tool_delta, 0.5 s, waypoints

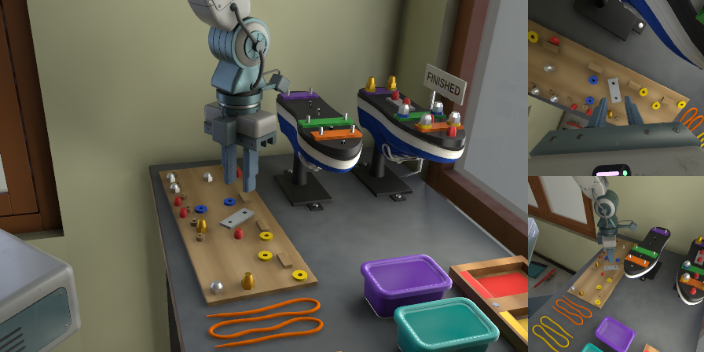R -27 386 763, 1 100 0, 76 -1 -65, 31. Base. Camera 1229, 1 44 90, 100 -3 0

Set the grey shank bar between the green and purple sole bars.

R497497561501500491500 B500500500
